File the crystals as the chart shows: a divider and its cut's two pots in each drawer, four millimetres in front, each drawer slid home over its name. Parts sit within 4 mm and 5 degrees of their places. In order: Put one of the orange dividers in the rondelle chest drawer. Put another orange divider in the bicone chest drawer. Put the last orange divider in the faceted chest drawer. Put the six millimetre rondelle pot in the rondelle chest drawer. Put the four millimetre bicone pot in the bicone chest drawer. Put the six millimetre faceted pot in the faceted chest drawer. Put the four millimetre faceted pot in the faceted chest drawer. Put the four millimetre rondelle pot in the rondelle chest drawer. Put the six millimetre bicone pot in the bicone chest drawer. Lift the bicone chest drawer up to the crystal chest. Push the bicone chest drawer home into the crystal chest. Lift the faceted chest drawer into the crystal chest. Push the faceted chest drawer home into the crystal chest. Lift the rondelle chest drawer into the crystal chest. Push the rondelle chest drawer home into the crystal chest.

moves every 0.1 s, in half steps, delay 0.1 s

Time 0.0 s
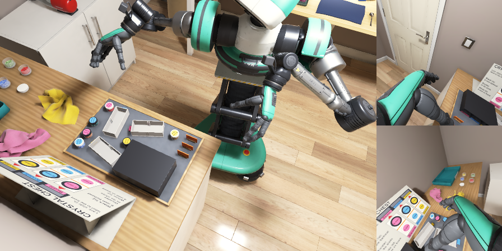C558 R430670414488560421403511523096t515488623i521606624m504606625r487607622l472604602e455696510 L543676359425565487469484594096t515512623i521394624m504394625r487393622l472396602e641686372

hold
Rm500498500
Ri498500500m500481499r500489501l500498501
Ri496500500m500456485r500458494l502476507
Ri495500500m502445462r502437467l506446496
Rm502459456r503449447l507439468
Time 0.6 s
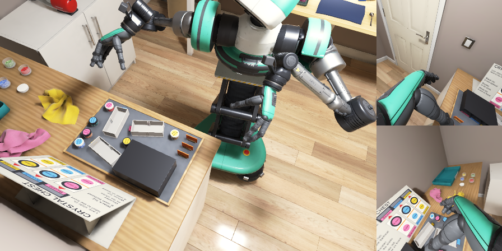C558 R430670414488560421403511524086t515488623i518605624m504573618r487577620l473589608e455696510 L543676359425565487469484594096t515512623i521394624m504394625r487393622l472396602e641686372

Ri498500500m502482469r502476456l505461455
Rl501489465
Rm500499494r500500496l500501484
Rm500500495r500500498l500501494
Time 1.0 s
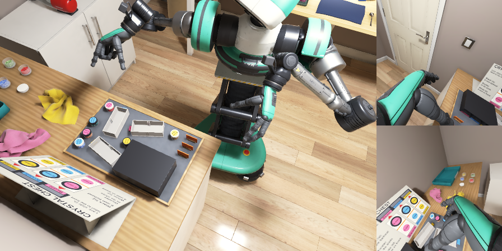C558 R430670414488560421403511524072t515488623i516605624m506544579r490539570l478539564e455696510 L543676359425565487469484594096t515512623i521394624m504394625r487393622l472396602e641686372

Rr500501496l501500497 B497498494
B488492479
Rr500500498 B478486462
Rr500500499 B472482451
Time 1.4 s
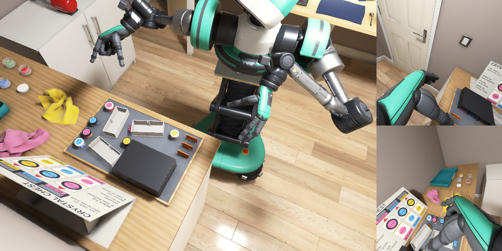C558 R427670422484561422404510528072t515488623i516605624m506544574r490540567l479539560e455696515 L537677362424564490473483595096t515512623i521394624m504394625r487393622l472396602e637686373

B471482449
B475485456
B484490472
hold
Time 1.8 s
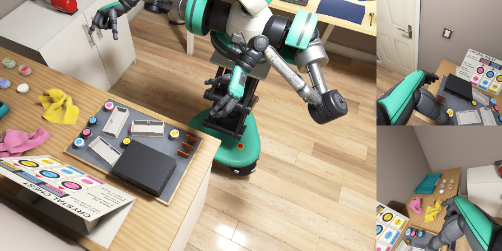C558 R418671458474560424409512540072t515488623i516606624m506544574r490540566l479539560e459696544 L519676383424565500486484598096t515512623i521394624m504394625r487393622l472396602e620686378

hold
hold
hold
hold
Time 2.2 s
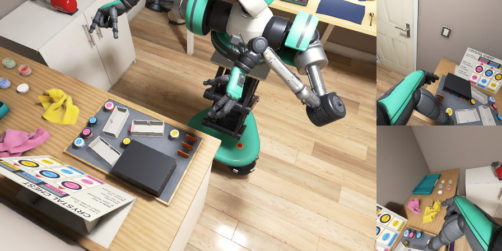C558 R418671457473560425409511541072t515488623i516606624m506544574r490540566l479539560e460696548 L519677382424565501487483598096t515512623i521394624m504394625r487393622l472396602e618686378

hold
hold
hold
hold
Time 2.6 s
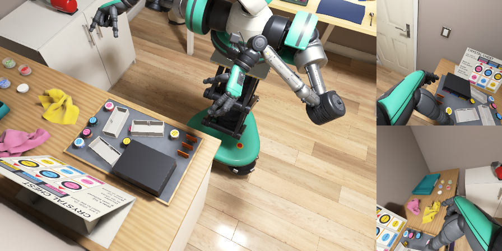C558 R418670459473560425409511541072t515488623i516606624m506544574r490540566l479539560e460696548 L519676383424565501487484598096t515512623i521394624m504394625r487393622l472396602e618686378

hold
R503502499500496500500
R507504495503490499500t500502501i500498501
R511506488505480498500t500505502i500495502l500500499
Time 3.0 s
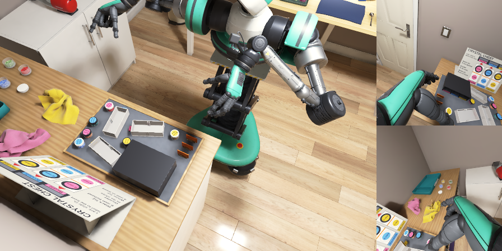C558 R418671458475560424409511539072t515488623i516605624m506544574r490540566l479539560e460696548 L519676383424565501487484598096t515512623i521394624m504394625r487393622l472396602e618686378

R514510482508472498500t500502501i500498501
R517514482510466498500t500506501i500495501
R519514481509464500500t500501500i499500500
R520514479509462500500t500501500
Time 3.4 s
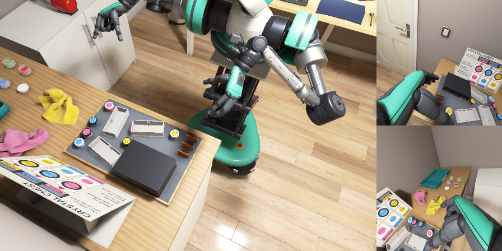C558 R422674454492565425402510520064t515492624i516598626m506544574r490540566l479539559e461697548 L519676383424565501487484598096t515512623i521394624m504394625r487393622l472396602e618686378

R520514479509462500500
R521514477511462501500t500504501i500496501m500500499
R521514477511464501500t499501500i500499500m501500500e496492500
R521514477510464503500t500504501i501495501
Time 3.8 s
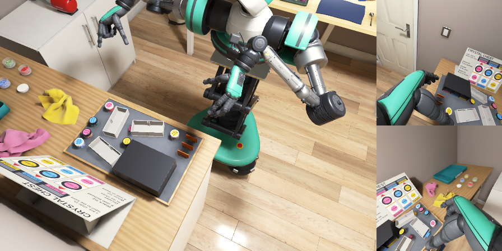C558 R427677450511571430401509493061t515495625i515599626m506544574r490540566l479539559e461699547 L519676383424565501487484598096t515512623i521394624m504394625r487393622l472396602e618686378

R520516479510462503500t500515502i500485502m500500497r500501498l500501498
R521514477509462505500t500501500i500499500m499500500r500501500l500500501
R521514477509464505500t500507501i500493501m500500499r500501499l500500499
R522516475509464505500t500492498i500507498m500500502r500500501l500500501
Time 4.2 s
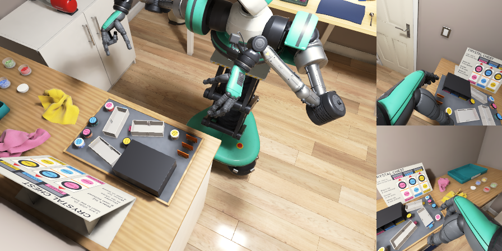C558 R432680445527576441406507466051t515502626i515591627m506544573r490541565l478539559e459697546 L519676383424565501487484598096t515512623i521394624m504394625r487393622l472396602e618686378

R522514475509462505500t500499500i500501500m500500501
R522514475506462506500t501513501i501487501m500500499r500500499l501500499
R521514477505464507500t500500499i500500499m500500501r500500501l501500501
R524516476507464508500m500500501
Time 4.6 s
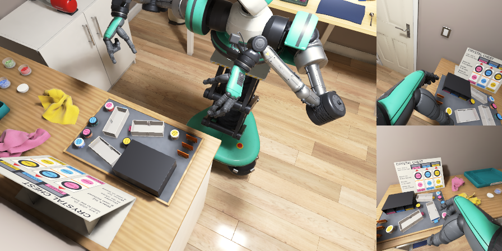C558 R437684440538581455419506442044t515506627i515586628m506544573r490541565l479539559e456694544 L519676383424565501487484598096t515512623i521394624m504394625r487393622l472396602e618686378

R524514476507462508500t499493498i499508498
R524514476505462507500t500503500i500496500m500500499r500500499l500500499
R522514475505464507500t501514501i501485501m500500497r500500497l500500497
R524516476504464509500t500501500i500499500m500499500r500499500l500499500
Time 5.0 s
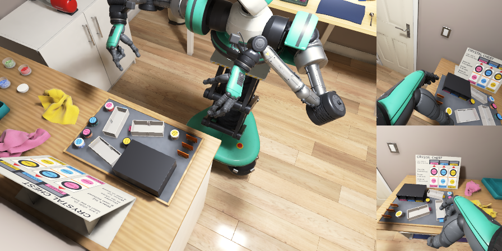C558 R443687436544585471437505422048t515503625i515589626m506544574r490540566l479539559e453690541 L519676383424565501487484598096t515512623i521394624m504394625r487393622l472396602e618686378

R524516476504464509500t500506500i500495500m500500499r500500499l500500499
R524514476502464508500t499495499i499507499m500500502r500500502l500500502
R524514476502462510500i500503499
R526516477502462510500t500497499r500500501
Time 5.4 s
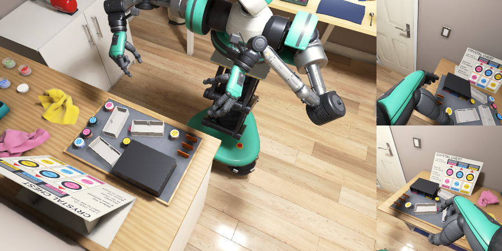C558 R448691431544589485460504408043t515507625i515586626m506543573r490540565l478539559e449685536 L519676383424565501487484598096t515512623i521394624m504394625r487393622l472396602e618686378

R527516476500464509500t500500499i500499500
R526514477500464509500t500505500i500495500m500500499l500500499
R526514477499464511500t500502500i500498500m500501500l501500500
R526516477497464510500t500505500i500496500m500500499
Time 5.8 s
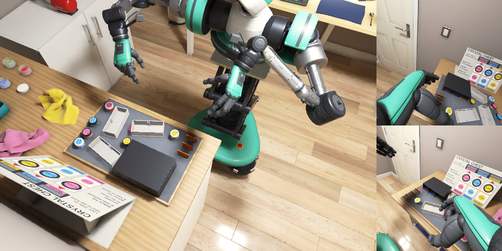C558 R453694426539592497487503401042t515507624i515585625m506544574r490540566l478539559e445679531 L519676383424565501487484598096t515512623i521394624m504394625r487393622l472396602e618686378

R526516477497464510500t500499500i500499500m500500501
R526516477497464510500t500504500i500495500m500500499r500500499l500500499
R526514477497464510500t500499500i500499500m500500501r500501500l499500500
R527516478495462509500t500505500i500496500m500500499r500500499l500500499
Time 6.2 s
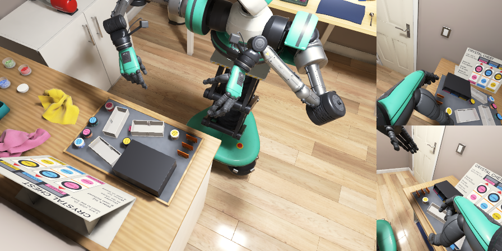C558 R458698422531595505514501401038t515510624i515582625m506544574r490540566l479539559e443671525 L519676383424565501487484598096t515512623i521394624m504394625r487393622l472396602e618686378

R527514478495462509500t500501500i500501500m500500501r500500501l500500501e489476465
R525516479496464507500t500504500i500496500m500500499r500499500l501500500
R525516479494464506500t500501500i500499500m500500501r500500501
R525514479492464507500t500503500i500496500m500499500r500500499
